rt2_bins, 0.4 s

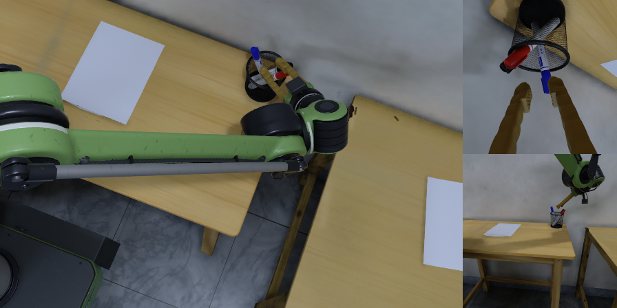R 593 641 157, -51 60 -62, -62 -75 -22, 22. Camera 620 82 1220, -4 31 -95, 93 35 7

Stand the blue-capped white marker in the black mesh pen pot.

0 141 113 175 128 128 128 96
